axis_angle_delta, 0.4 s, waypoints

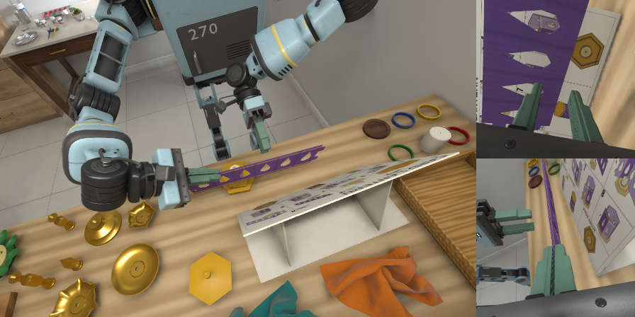R 599 -144 228, -13 82 -56, 96 -4 -28, 2. L 520 1 163, 89 -2 -46, -46 -1 -89, 33. Base. Camera 885 -110 659, -58 6 -81, 28 95 -13

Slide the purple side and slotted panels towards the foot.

right position: -3.7 -6.0 -1.1; rotation: -0.06 -0.96 -0.27 16.3; gripper: 0.0
left position: 0.4 0.4 3.8; rotation: 0.09 0.99 -0.10 22.0; gripper: 3.0
base: 0.0 0.0 0.0
